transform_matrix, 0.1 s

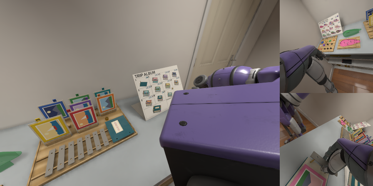R 92 -529 67, 6 -2 -100, 53 85 1, 18, tips 15 29 125, 21 62 126, 4 62 124, -12 58 122. L 290 380 362, 0 0 -100, -100 0 0, 96, tips 15 12 123, 21 -106 124, 4 -106 125, -13 -107 122. Base. Head -65 30. Camera 139 -82 464, 36 -79 -50, -91 -42 0
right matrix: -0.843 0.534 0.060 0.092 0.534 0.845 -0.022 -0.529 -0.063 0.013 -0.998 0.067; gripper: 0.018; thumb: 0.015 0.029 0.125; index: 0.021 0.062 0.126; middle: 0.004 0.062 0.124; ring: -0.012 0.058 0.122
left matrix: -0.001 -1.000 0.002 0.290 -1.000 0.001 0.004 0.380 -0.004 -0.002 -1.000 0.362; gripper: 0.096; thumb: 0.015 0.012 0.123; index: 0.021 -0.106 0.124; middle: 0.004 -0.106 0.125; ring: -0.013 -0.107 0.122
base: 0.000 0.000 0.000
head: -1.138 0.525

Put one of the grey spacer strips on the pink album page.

right matrix: -0.844 0.534 0.059 0.091 0.534 0.845 -0.021 -0.529 -0.061 0.014 -0.998 0.063; gripper: 0.003; thumb: 0.016 0.039 0.123; index: 0.021 0.056 0.125; ring: -0.012 0.057 0.122
left matrix: 0.000 -1.000 0.002 0.290 -1.000 0.000 0.004 0.380 -0.004 -0.002 -1.000 0.362
